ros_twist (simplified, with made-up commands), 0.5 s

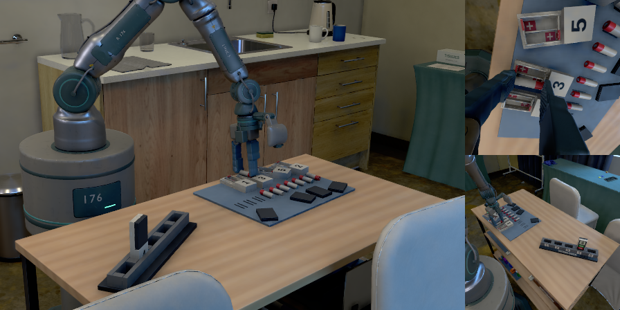R 309 441 44, 17 3 -99, 96 23 17, 48. Base. Camera 1773 -577 697, -80 51 -32, 53 84 2

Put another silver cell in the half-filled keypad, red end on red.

twist: {linear: {x: 0.000, y: -0.001, z: -0.006}, angular: {x: 0.00, y: 0.01, z: 0.00}}
gripper: {position: 0.063}
cmd_vel: {linear: {x: 0.000, y: 0.000}, angular: {z: 0.000}}
